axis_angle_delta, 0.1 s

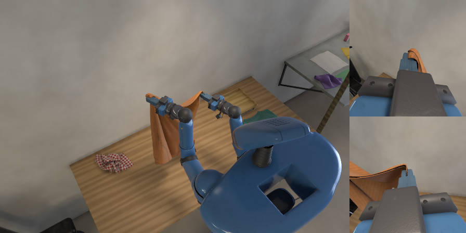R 630 -147 1456, 96 28 -5, 28 -96 0, 3. L 647 196 1610, 91 42 -3, 42 -91 0, 2. Base. Camera -347 618 2741, 56 -32 -77, -53 -85 -3

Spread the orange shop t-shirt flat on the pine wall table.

right position: 0.1 -1.5 1.8; rotation: 0.12 0.16 -0.98 2.6; gripper: 0.0
left position: -0.2 0.2 -1.4; rotation: -0.01 0.10 -0.99 7.0; gripper: 0.0
base: 0.0 0.0 0.0
